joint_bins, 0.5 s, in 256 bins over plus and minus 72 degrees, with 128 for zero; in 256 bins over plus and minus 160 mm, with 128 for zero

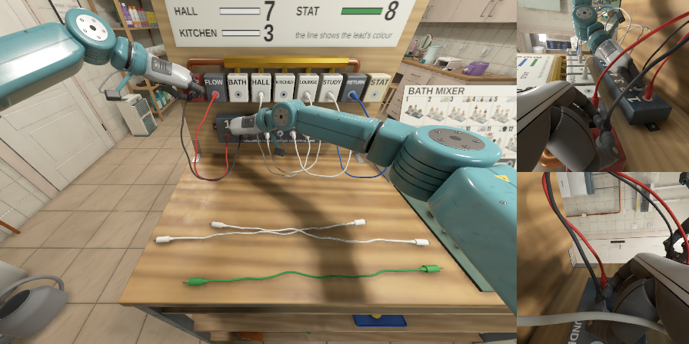R joints 104 10 -93 59 102 -24 -60, 724 62 112, 68 17 -71, -3 98 21, 3, tips 20 34 107, 18 58 108, 7 45 63. L joints 119 37 -92 60 128 -53 -89, 724 195 242, 68 -9 -73, 4 100 -8, 2, tips 20 -34 107, 18 -58 108, 7 -45 62. Torso joints 199. Base. Head 0 41. Camera 196 -1 410, 75 0 -66, 0 -100 0

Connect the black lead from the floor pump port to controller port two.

127 126 131 123 130 126 122 0 128 128 129 128 128 128 128 128 128 127 126 129 123 129 127 126 0 127 131 131 127 125 131 128 128 128 128 128 128 128 128 128
